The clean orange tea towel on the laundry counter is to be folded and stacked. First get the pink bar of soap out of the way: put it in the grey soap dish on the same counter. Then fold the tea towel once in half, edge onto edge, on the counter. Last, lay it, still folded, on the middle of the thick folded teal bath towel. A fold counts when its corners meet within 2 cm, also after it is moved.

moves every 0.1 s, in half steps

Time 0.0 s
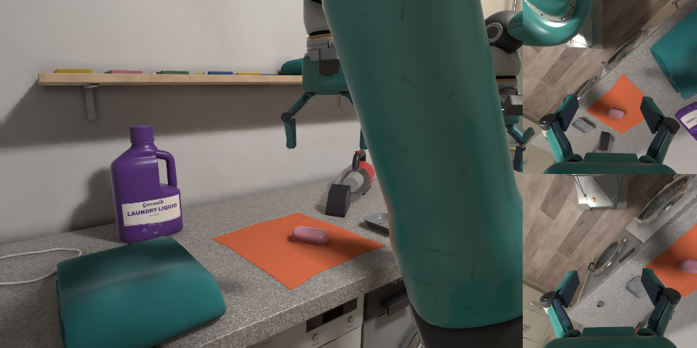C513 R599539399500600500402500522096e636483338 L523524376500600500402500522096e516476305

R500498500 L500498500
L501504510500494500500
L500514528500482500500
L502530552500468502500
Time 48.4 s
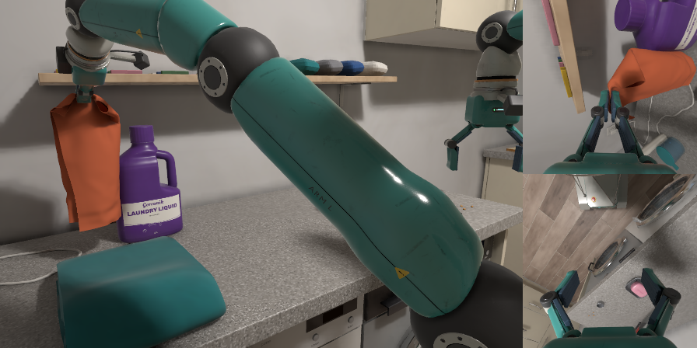C513 R599539400500600500402500522096e636483338 L408501425451550572524587456003e492497345

L496514504498500498500
L493534509496502496500
L495550506493502493500
L498556498491502489500
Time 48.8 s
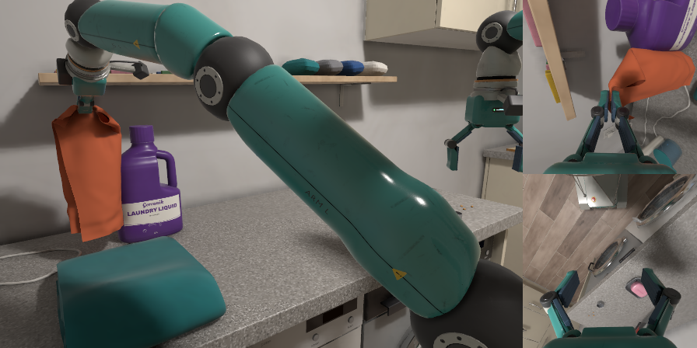C513 R599539400500600500402500522096e636483338 L407508426453554570526584453003e491499347

L510554481489502487500
L521548464487502487500
L535530445487502489500
L546518430487500491500
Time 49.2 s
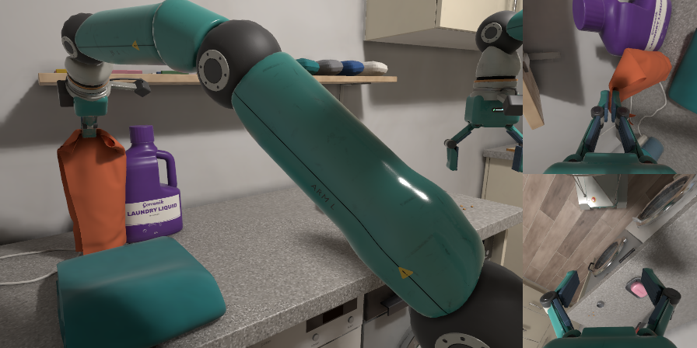C513 R599539400500600500402500522096e636483338 L412519419459564566533577445003e494494342

L552516423489500491500
L552522423489500491500
L550528424487500491500
L552534425485500491500
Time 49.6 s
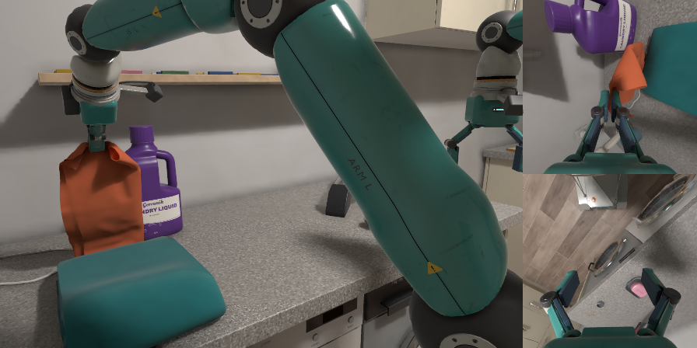C513 R599539400500600500402500522096e636483338 L423524403463571560537571440003e506482330

L552538425487500491500
L550542428487500491500
L546544430487502493500
L543544436489500493500
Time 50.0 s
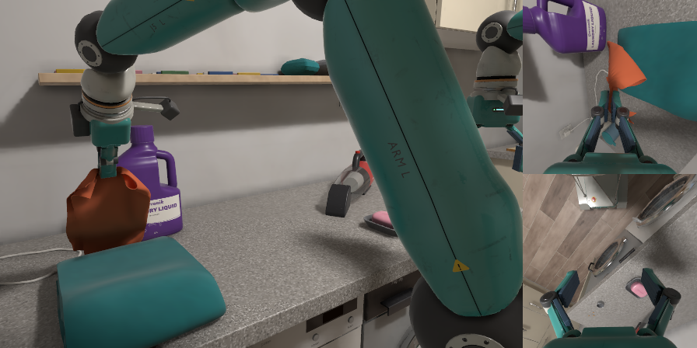C513 R599539400500600500402500522096e636483338 L434533387467578554540563434003e516476323

L539542440489500493500
L536542447489500493500
L534542451492500495500
L530542455494500495500
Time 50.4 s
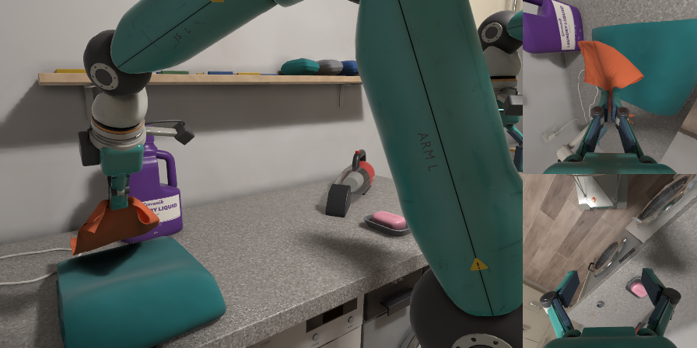C513 R599539400500600500402500522096e636483338 L441542376470582549543557430003e522474320

L528538457494500497500
L527536460492500497500
L525534464492500495500
L523534466494500495500
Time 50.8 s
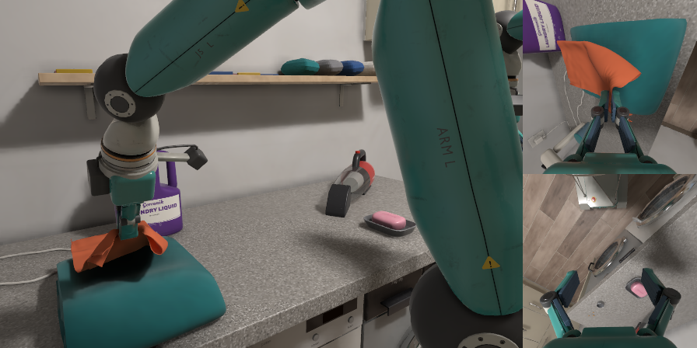C513 R599539399500600500402500522096e636483338 L447550367472585545544553428003e526473319

L521536468492500495500
L520538470490500495500
L514540477487500491500
L511540483485500489500
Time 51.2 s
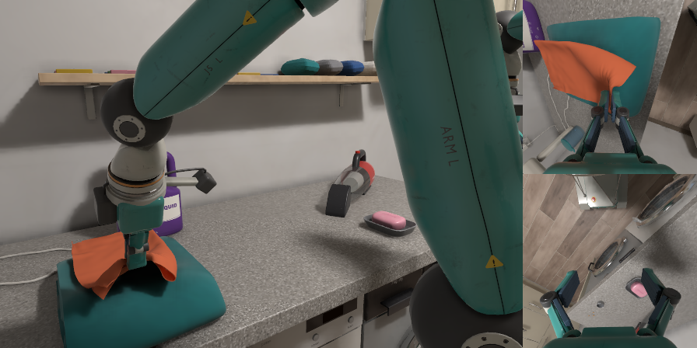C513 R599539399500600500402500522096e636483338 L452560360477589538547545424003e525473320

L505536490483500489500
L503530494485500493500
L502516498492500497500
L500502498498500498500
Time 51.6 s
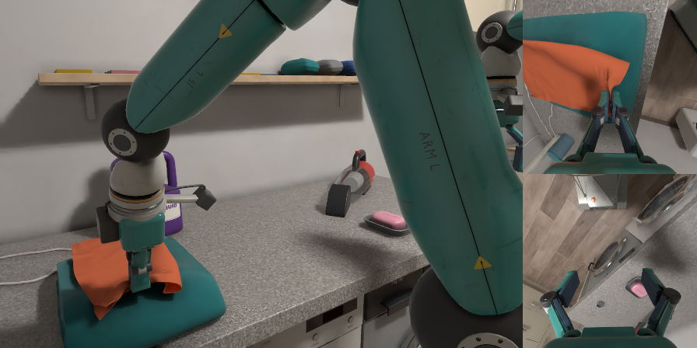C513 R599539400500600500402500522096e636483338 L453567359482594529549534420003e521474321

hold
hold
L500498500
L500498500500500500531
hold
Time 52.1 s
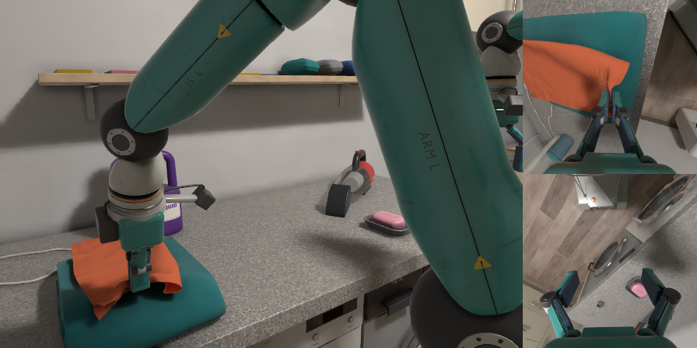C513 R599539400500600500402500522096e636483338 L453567359482594529549534420003e521474321

hold
hold
hold
hold
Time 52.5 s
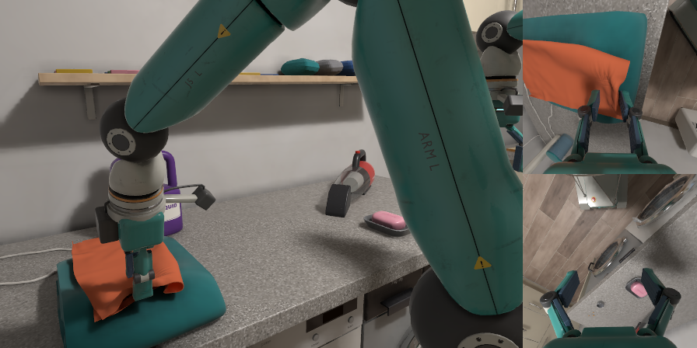C513 R599539400500600500402500522096e636483338 L453567359482594529549534420034e521474321

hold
L502484498
L503464494
L496446500498510502500
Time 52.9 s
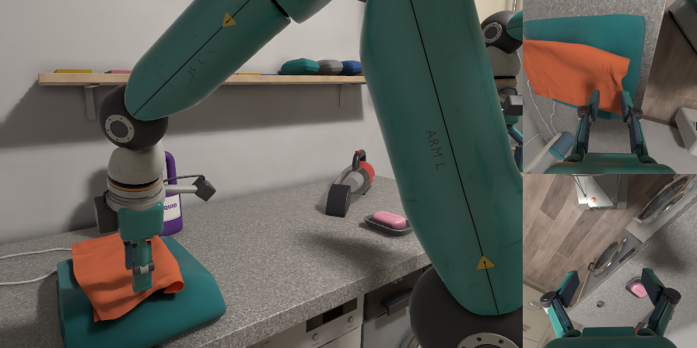C513 R599539400500600500402500522096e636483338 L453563358482594529549534420034e523474320

L483438511495522506500
L466454527491536511500
L451480542489550513486
L442498549489556515500
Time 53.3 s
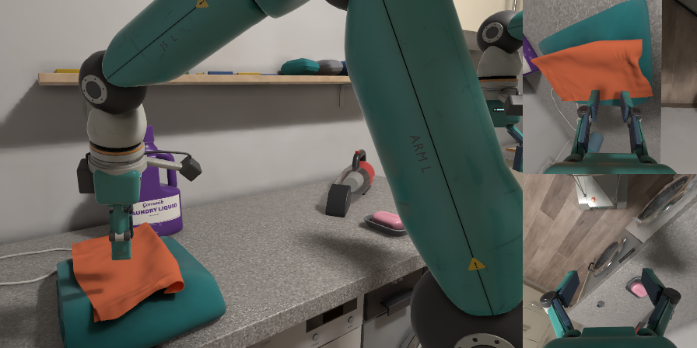C513 R599539399500600500402500522096e636483338 L445554365483594528518531407034e519475321

L440500551489556515500
L442498551489556517500
L444498551489556517500
L444498551489556515500
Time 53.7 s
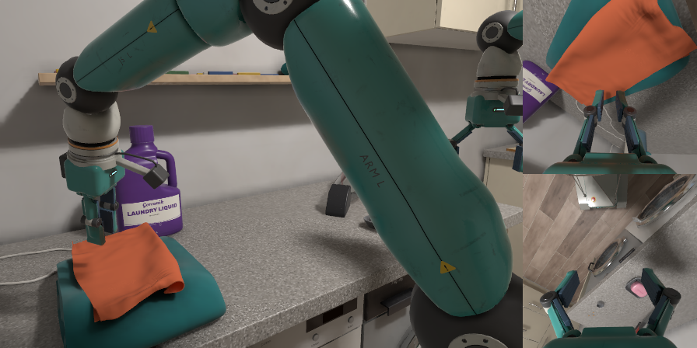C513 R599539399500600500402500522096e636483338 L432554377484595527474522406020e506482328

L442498551489556515500
L442498551489556517500
L442498549489556517500
L442498549491556515500
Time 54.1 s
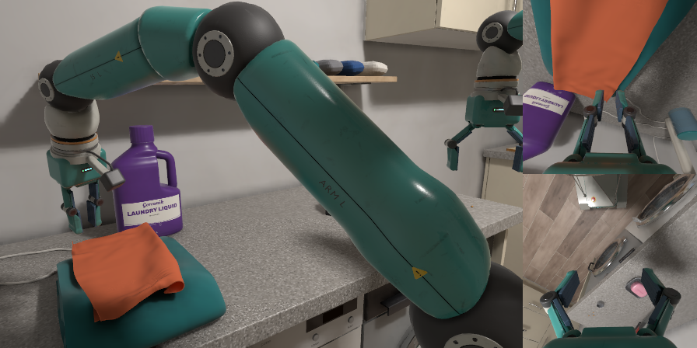C513 R599539400500600500402500522096e636483338 L419554388484595526435509425020e493493337

L442500551491554515500
L440508553498544518500
L438522555508530519500
L448526547513516515500
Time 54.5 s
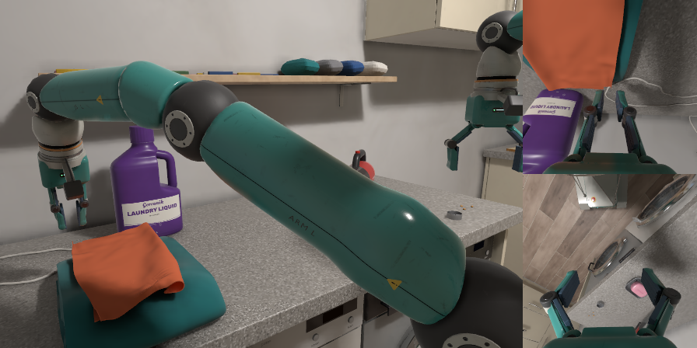C513 R599539400500600500402500522096e636483338 L407558399481593531415500447020e481510347

L463520533515506511500
L479508518511500507500
L492500505
hold
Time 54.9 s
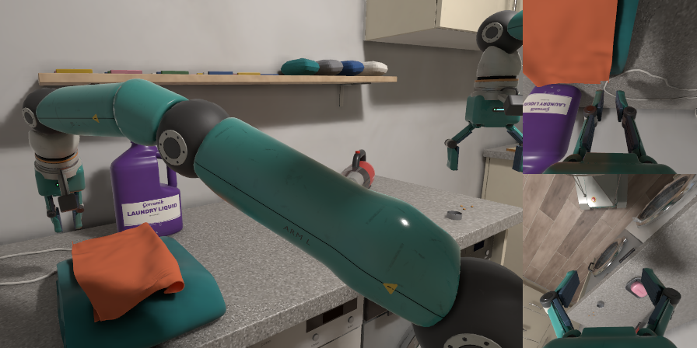C513 R599539400500600500402500522096e636483338 L403561403478591536415500448020e479515348

hold
L500498500
L500508500
L500522502498500498500
L498530502496500498500
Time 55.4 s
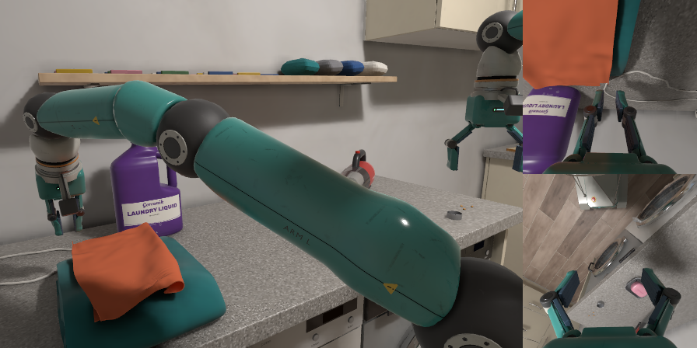C513 R599539399500600500402500522096e636483338 L403562403478591536415500448020e479516348

L498532502496500498500
L500526500
L500522500498500498480
L502510502
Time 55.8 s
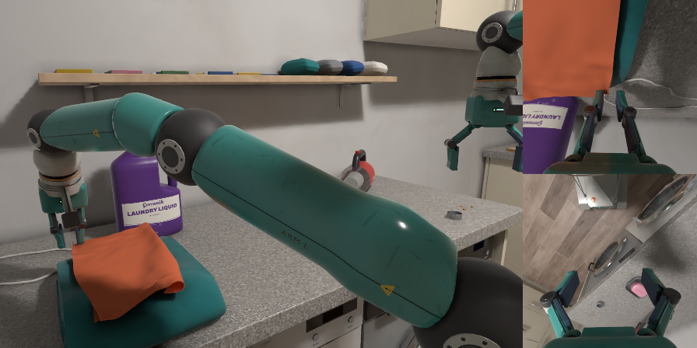C513 R599539399500600500402500522096e636483338 L403570403480592533415500448019e478519349

hold
L502500502
hold
hold
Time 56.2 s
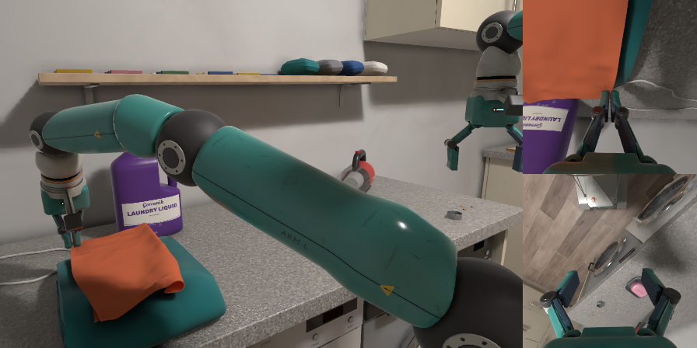C513 R599539399500600500402500522096e636483338 L404570404480592533415500448002e478518350

hold
hold
hold
L503486506
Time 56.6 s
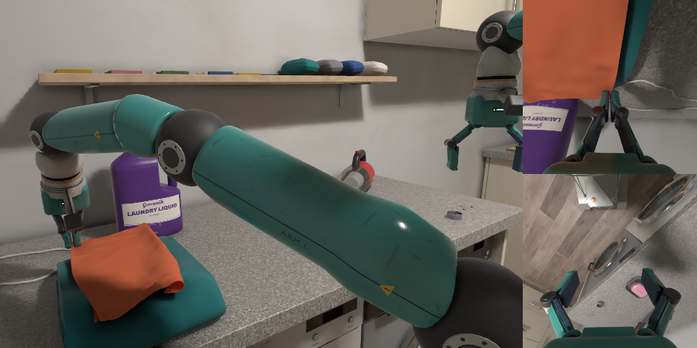C513 R599539400500600500402500522096e636483338 L404570404480592533415500448001e478518350

L505478514
L508482521
L508494523
L506506518
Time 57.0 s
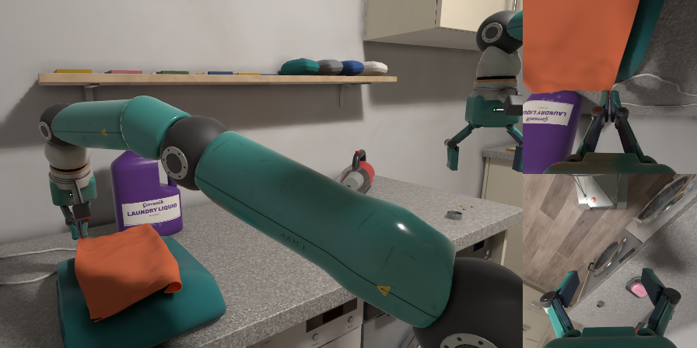C513 R599539400500600500402500522096e636483338 L405568409480592533415500448001e478520352

L503512510
L502508502
hold
hold
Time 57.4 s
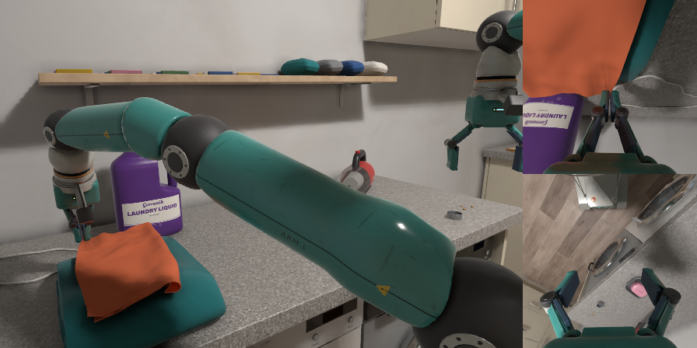C513 R599539400500600500402500522096e636483338 L406570409480592533415500448001e479520353

hold
hold
L500498500500500500512
hold
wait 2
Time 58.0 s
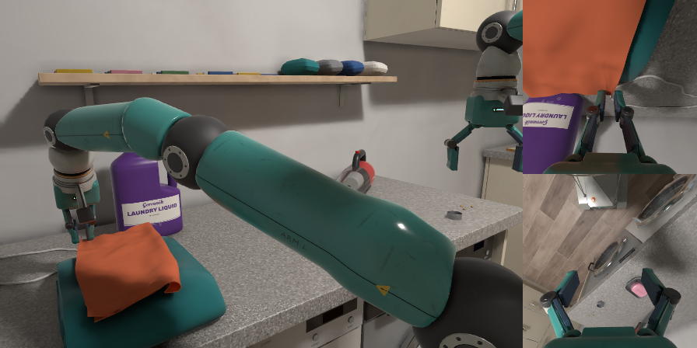C513 R599539400500600500402500522096e636483338 L406570410480592533415500448014e479520353

L500494498
L502480496
L503462492
L511444487
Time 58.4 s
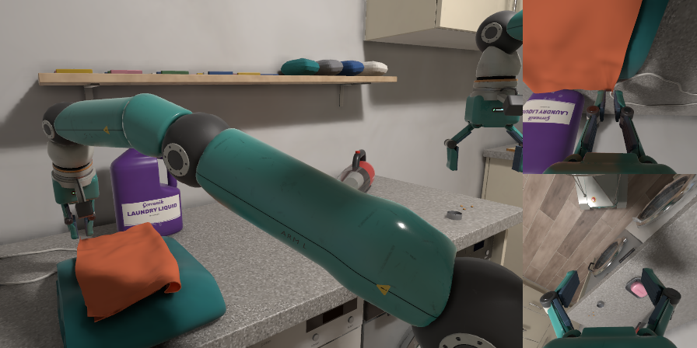C513 R599539400500600500402500522096e636483338 L406566409480592533415500448014e479519352

L521432482
L538428477496500498500
L554430471494500497540
L564432469494500495540
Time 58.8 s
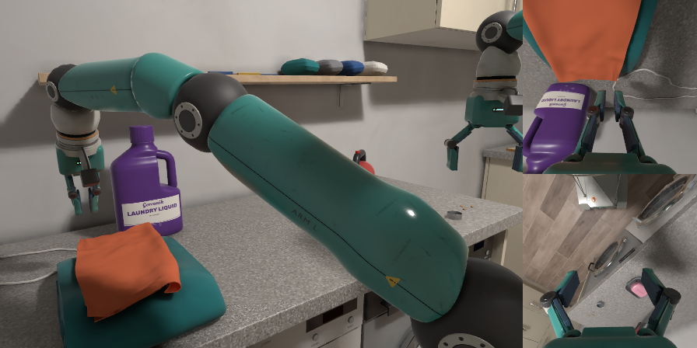C513 R599539400500600500402500522096e636483338 L414551404481593531415500448014e485506348

L567436466494500495540
L563442467494500497540
L558446469494500497540
L542460476494500497540
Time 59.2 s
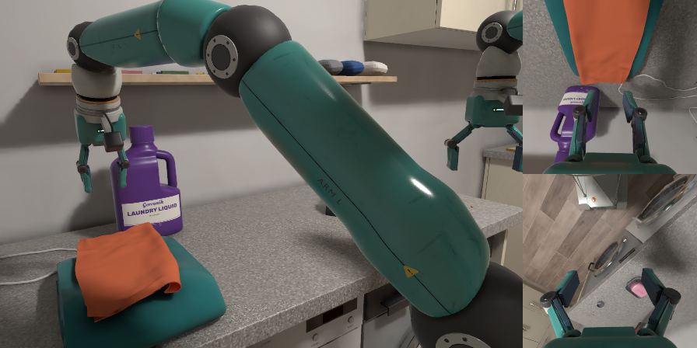C513 R599539400500600500402500522096e636483338 L428538397483595527415499448050e496491340

L527474486496500496540
L512488495498500496532
hold
L500498500
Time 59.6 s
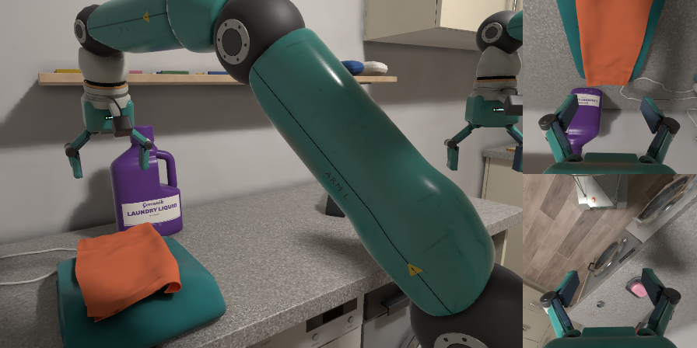C513 R599539400500600500402500522096e636483338 L431535395485596525415500448096e498489339

hold
hold
L500498498
hold
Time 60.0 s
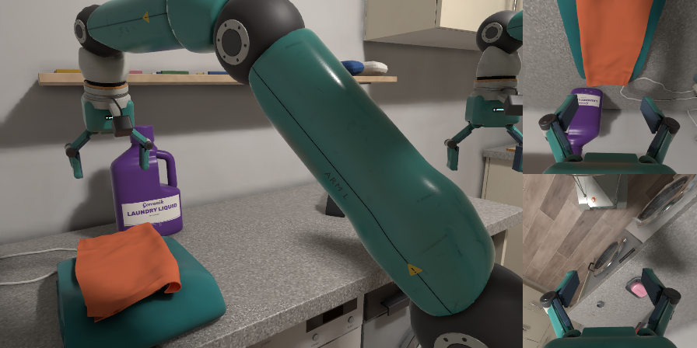C513 R599539400500600500402500522096e636483338 L431535395485596525415500448096e498489339

hold
hold
hold
hold
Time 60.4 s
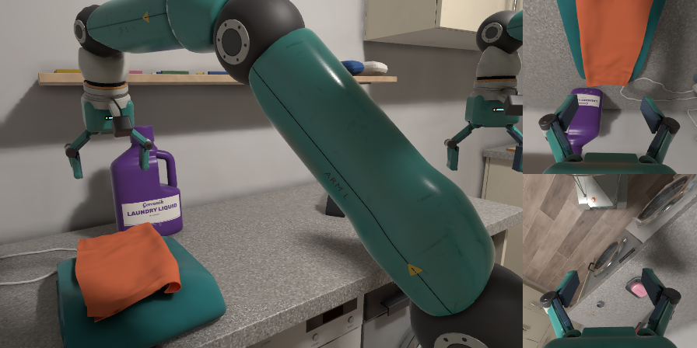C513 R599539400500600500402500522096e636483338 L431535395485596525415500448096e498489339

done
